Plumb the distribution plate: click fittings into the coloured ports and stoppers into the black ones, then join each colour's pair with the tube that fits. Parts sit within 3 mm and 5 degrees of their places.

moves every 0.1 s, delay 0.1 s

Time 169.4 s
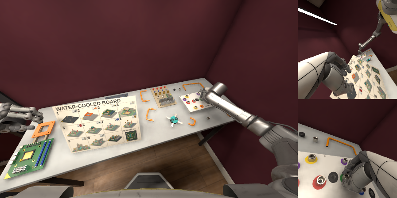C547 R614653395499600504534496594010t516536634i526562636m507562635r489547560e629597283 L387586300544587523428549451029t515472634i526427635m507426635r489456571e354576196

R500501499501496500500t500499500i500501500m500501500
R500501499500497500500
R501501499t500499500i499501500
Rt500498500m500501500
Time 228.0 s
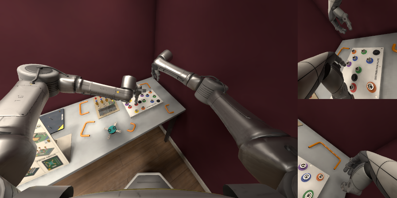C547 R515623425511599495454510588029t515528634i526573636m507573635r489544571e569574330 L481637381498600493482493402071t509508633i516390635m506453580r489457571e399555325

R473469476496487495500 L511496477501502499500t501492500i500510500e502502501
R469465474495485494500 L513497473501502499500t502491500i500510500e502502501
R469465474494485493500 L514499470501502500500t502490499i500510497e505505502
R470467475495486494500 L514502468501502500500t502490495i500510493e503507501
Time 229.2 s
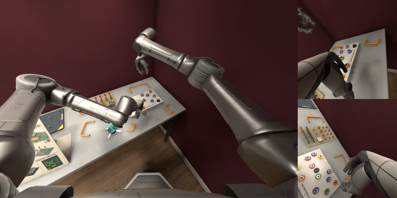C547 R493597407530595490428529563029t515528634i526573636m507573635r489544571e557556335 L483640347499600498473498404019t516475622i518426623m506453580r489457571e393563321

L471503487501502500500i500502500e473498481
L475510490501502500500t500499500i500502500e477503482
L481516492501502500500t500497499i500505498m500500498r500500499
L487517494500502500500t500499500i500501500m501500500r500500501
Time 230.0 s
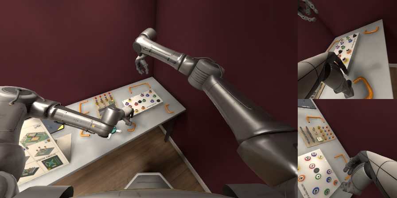C547 R493597407530595490428529563029t515528634i526573636m507573635r489544571e557556335 L468651342500600499469499405010t517468622i518430623m507453579r489457571e377567309

hold
L501499499
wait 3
R502499499 L502499499
hold
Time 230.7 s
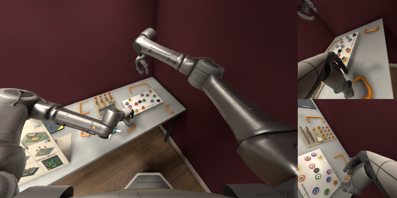C547 R493597407530595490428529563029t515528634i526573636m507573635r489544571e557556335 L467652342500600500469500405012t516469622i518429623m507453580r489457572e377569309

hold
hold
L502507498
L503514498e505509502
L503516498e505509502
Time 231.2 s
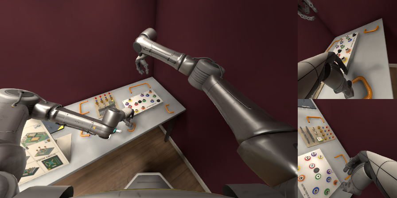C547 R493597407530595490428529563029t515528634i526573636m507573635r489544571e557556335 L468654341500600500469500405012t516469622i518429623m507453580r489457572e378571309

L502514499
L501513498
L501510498
L501507499
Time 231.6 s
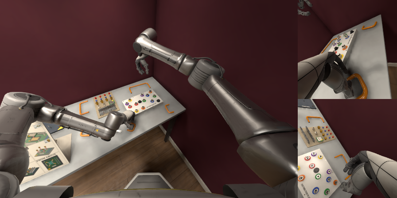C547 R493597407530595490428529563029t515528634i526573636m507573635r489544571e557556335 L469660341500600500469500405012t516469622i518429623m507453580r489457572e379574309

L501504500
L501502499
hold
hold
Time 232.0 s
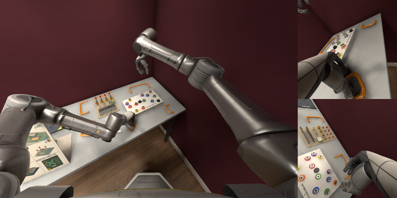C547 R493597407530595490428529563029t515528634i526573636m507573635r489544571e557556335 L469662341500600500469500405011t516469622i518430623m507453580r489457572e380576309

Lt500498500i499501501
Lt501495500i500504501
hold
Lt501495500i501505500
L500501498t501495500i501505500
Lt501495500i500504500
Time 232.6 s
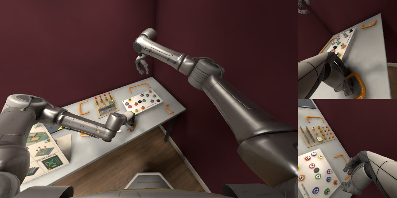C547 R493597407530595490428529563029t515528634i526573636m507573635r489544571e557556335 L469662341500600501469501405005t517464622i518433623m507453580r489457572e380576308

Lt501495500i500504501
Lt500498499i500502499
Lt500494497i501506497m500500498r500500497
Lt501489495i502510494m500500496
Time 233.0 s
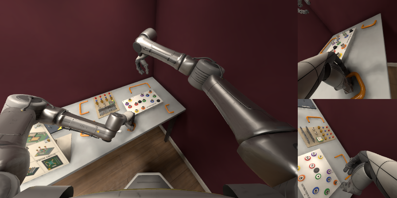C547 R493597407530595490428529563029t515528634i526573636m507573635r489544571e557556335 L469662341500600500469500405000t518460622i519437623m507453579r489457571e380576308

Lt501488495i502511495r500500497
Lt501489496m500500497r500500497
Lt501489496m500500497r500500497
Lt501489496m500500497r500500497
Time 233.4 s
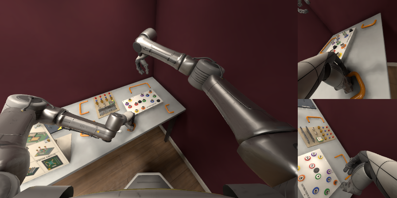C547 R493597407530595490428529563029t515528634i526573636m507573635r489544571e557556335 L469662341500600500469500405000t518459621i519437622m507453575r489457567e380576308

Lt501489496m500500497r500499497
R500498497 L501498499t501489496m500500497r500499497
R494496491502497502500 L501493499t501489496m500500497r500499497
R486493484504494504500 L501486500t500489496m500499497
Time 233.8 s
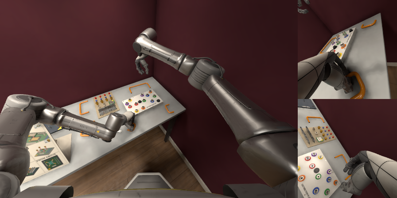C547 R492597407529595490428529563029t515528634i526573636m507573635r489544571e557556335 L469662341500600500469500405000t518459622i519437622m507453571r489456563e380576308

R476490474506492507500 L500480500499501498500t500489496r500499498
R468489468507490509500 L500477500498501495500t500489496m500499498e490480498
R467488467507489509500 L500475499498501492500t500489496m500499499r500498499
R470489470506489508500 L499473500497501490500t500489496
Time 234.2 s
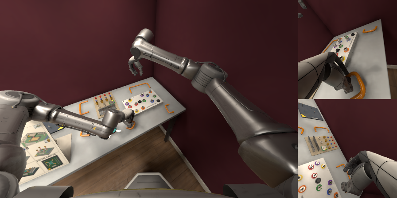C547 R478593395518598505416513553029t515528634i526573636m507573635r489544571e562561334 L469652341507600498468500405000t518459622i519437623m507452568r489454561e375569307

R477491476505491506500 L498472501496502487500t500489496
R484494483503494505500 L498470502495503484500t500489496
R492497491 L498469503494503483500t500489496
L498469504494502483500t500490495e482479482
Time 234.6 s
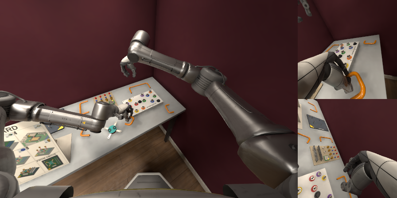C547 R470590388511599511411505545029t515528634i526573636m507573635r489544571e563564334 L469641342525596491465501406000t518459622i519437623m507451568r489453560e368563301

L499470506495502483500t500490495e486481485
L500472509495502483500t500490496
L501478516494503483500t500490496
L501485523494503483500t500490496
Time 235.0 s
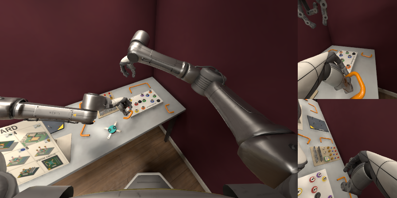C547 R470590388511599511411505545029t515528634i526573636m507573635r489544571e563564334 L469628347550584481461502408000t518459622i519437623m507451568r489453560e362553295

L502489528495502483500t500489496
L503491529495502483500t500489496
L503492529495502483500t500489496
L504493529495502483500t500489496
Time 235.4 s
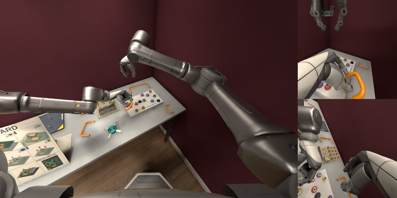C547 R470590388511599511411505545029t515528634i526573636m507573635r489544571e563564334 L471623359569567472459504409000t518459622i519437623m507451568r489453560e365553299

L504492529495502483500t500489496
L504493529495502483500t500489496
L504493529495502483500t500489496
L504493529495502484500t500489496
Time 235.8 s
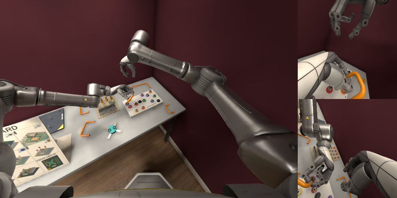C547 R470590388511599511411505545029t515528634i526573636m507573635r489544571e563564334 L472620370581548465457507410000t518459622i519437623m507451568r489453560e371555306

L504493529495502484500t500489496
L505493528495502483500t500489496
L505493528494502483500t500490496
L505494528494502483500t500490496
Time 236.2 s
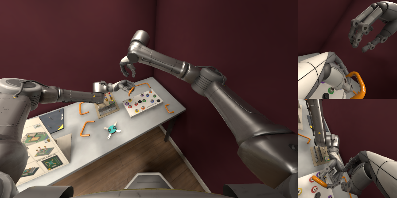C547 R470590388511599511411505545029t515528634i526573636m507573635r489544571e563564334 L474616383588524459456511411000t518459622i519437623m507451568r489453560e382562314

L506494526495502484500t500489496
L506494523496502486500t500489496
L504495518497501489500t500490496
L503496511497500492500t500490496
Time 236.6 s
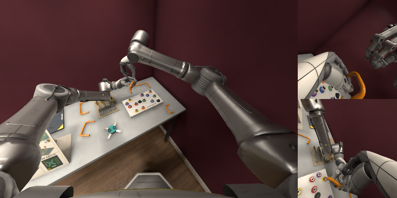C547 R470590388511599511411505545029t515528634i526573636m507573635r489544571e563564333 L476613394589501455455514412000t518459622i519437623m507451568r489453560e398574321

L502497504t500489496
L502498500t500489496
Lt500490496
Lt499490496
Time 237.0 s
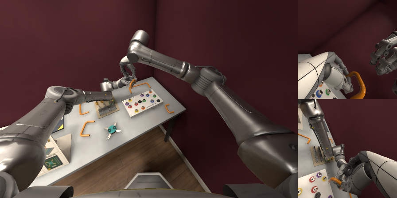C547 R470590388511599511411505545029t515528634i526573636m507573635r489544571e563564334 L476612397589496455456515411000t518459622i519437623m507451568r489453560e404579323

Lt499489496
Lt499489496
Lt499490496
L501498497t499489496
Lt499489496
Lt499489496
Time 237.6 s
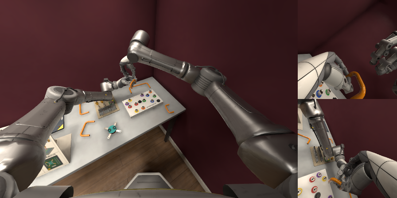C547 R470590388511599511411505545029t515528634i526573636m507573635r489544571e563564334 L476612397589496455456514411000t518459622i519437623m507451568r489453560e404579322

L501499498t499489496
Lt499489495
R502502499501500500500 Lt499489495
R502508499503501500500 Lt499490496
R502513499 Lt499490496
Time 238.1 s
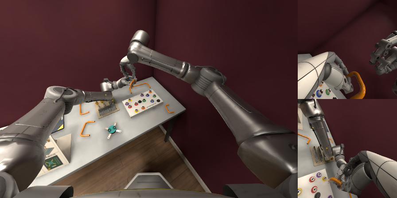C547 R470590388511599511411505545029t515528634i526573636m507573635r489544571e563564333 L476612397589496455456514411000t518459622i519437623m507451568r489453560e404579322

R503516500 Lt499490496
R503518501 Lt499490496
R503518502501500500500 Lt499490496
R503516501 Lt499490496
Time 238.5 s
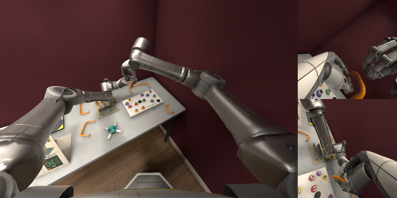C547 R471597389511598513411504546029t515528634i526573636m507573635r489544571e564568333 L476612397589496455456514411000t518459622i519437623m507451568r489453560e404579322

R502512500 Lt499490496
R502507500 Lt499490496
R502504499 Lt499490496
Lt499490496
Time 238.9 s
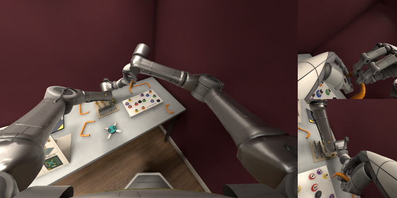C547 R471603390511598514411504546029t515528634i526573636m507573635r489544571e564572332 L476612397589496455456514411000t518459622i519437623m507451568r489453560e404579322

R501500499 Lt499490496
Ri500497499m500498500 Lt499490496
Rt501504500i500494499m500495500 Lt499490496
Ri500495500 Lt499490496
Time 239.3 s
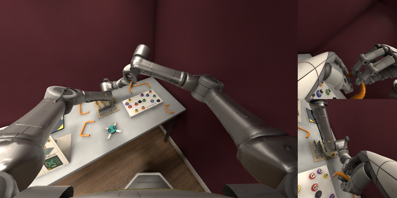C547 R471604390511598514411504546027t515528634i526571635m507572635r489544571e564572331 L476612397589496455456514411000t518459622i519437623m507451568r489453560e404579322

Ri499496500m500495500 Lt499490496
Rt500503500i499496500m500495500 Lt499490496
Rt500503500i500495500m500495500 Lt499490496
Rt500503500i500496500m500495500 Lt499490496
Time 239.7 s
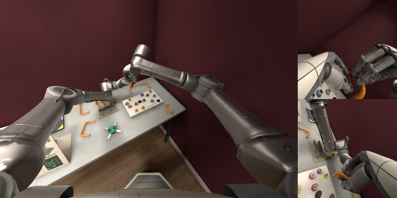C547 R471604390511598514411503546015t516533634i525565635m507565635r489544571e564572331 L476612397589496455456514411000t518459622i519437623m507451568r489453560e404579322

Rt501503500i500496500m500495500 Lt499490496
Rt501503500i500495500m500495500 Lt499490496
Rt501504500i500495500m500499500 Lt498490496
Rt500501500i500499500m500499499 Lt498490496i502511495
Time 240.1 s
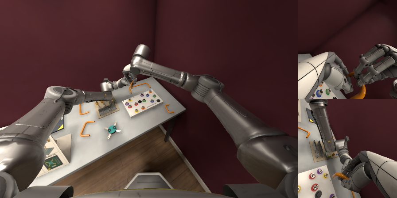C547 R471604390511598514411503546009t516535634i526560636m507561636r489544571e564572332 L476612397589496455456514411000t518459622i519437623m507451568r489453560e404579322

Rt501507498i499498499m499496498r500500499 Lt498490496
Rt501514495i498494497m499492496r500500497 Lt498490496
Rt502517494i498492496m499491496 Lt498489496
Rt501516495r500500497 Lt498489496
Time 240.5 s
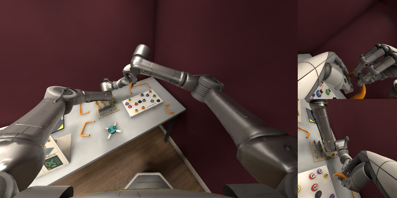C547 R471604390511598514411503546007t516537634i525560635m507560635r489544569e564572331 L476612397589496455456514411000t518459622i519438623m507451568r489453560e404579322

Rt501516495i499492497m500491496r500500497 Lt498489496
Rt501516495r500500497 Lt498489496
Rt501516495r500500497 Lt498489496
Rt501516495r500501497 Lt498489496
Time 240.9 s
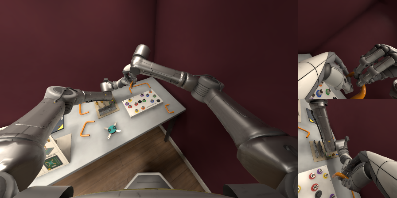C547 R471604390511598514411504546007t516537634i526560635m507560635r489544565e564572331 L476612397589496455456514411000t518459622i519438623m507451568r489453560e404579322

Rt501516495r500501497 Lt499492496i502508496
Rt501516495r500501497 Lt500497499i501503499
Rt501516495r500501498 Lt500501500i499500500
Rt501516495 Li499499500
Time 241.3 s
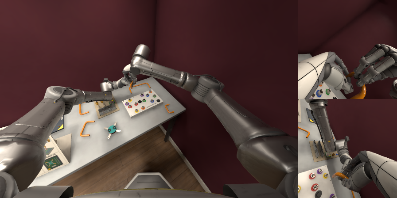C547 R471604390511598514411504546007t516537634i526560635m507560635r489545561e564572332 L476612397589496455456514411000t518461622i519437623m507451568r489453560e404579322

Rt501516495r500502499
Rt501516494 Lt500501500i500499500
Rt501516494 Lt500503500i500497500
Rt501516495 Lt499508500i499493500m500501504r500501503
Rt501516495 Lm500501506r500503507
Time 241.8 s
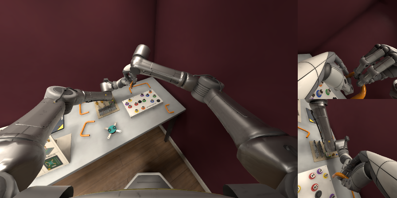C547 R471604390511598514411504546007t516537634i526560635m507560635r489547560e564572331 L476612397589496455456514411003t518462622i519435623m507451568r489453560e404579322

Rt501516495 Li499497500m500500506r500503507
Rt501516495 L499499499m500500507r500501506
Rt501516495 L491499503m500500506r500500504
Rt501516494 L482499507501500501500m500501504r500500503
